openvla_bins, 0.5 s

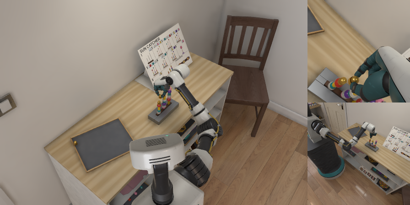R 38 -43 1552, 0 70 72, -85 -38 37, 3, tips 15 34 124, 15 60 126, 6 45 62, -10 43 56, -22 42 51. Base. Camera 2063, 0 -70 -72

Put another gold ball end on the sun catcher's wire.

143 116 142 127 126 126 0 128 128 128 128 128 128 128 128 128 128 128 128 128 128 128 128 128 128
